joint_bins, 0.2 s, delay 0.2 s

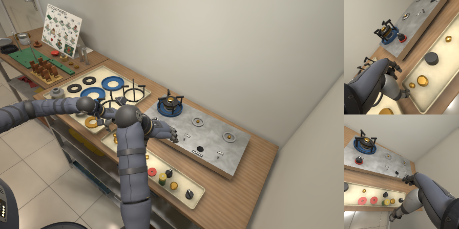R joints 85 18 -57 90 50 -103 55, 608 -58 273, 0 0 -100, 100 0 0, 96, tips 15 -12 123, 21 106 124, 4 106 125, -13 107 122, -28 104 102. L joints 42 48 -39 112 38 -84 44, 558 256 66, 0 0 -100, -100 -3 0, 36, tips 15 -13 125, 15 -85 126, 6 -43 75, -10 -40 66, -21 -39 59. Torso joints 663. Base. Camera 362 -434 871, 44 55 -71, 83 -55 9

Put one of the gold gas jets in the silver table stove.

128 128 128 128 128 128 128 255 128 128 128 128 128 128 128 128 128 128 128 128 128 128 128 124 130 127 129 128 134 123 45 128 128 128 128 132 128 128 128 128 128 128 128 128 128 128 128 128 128 128
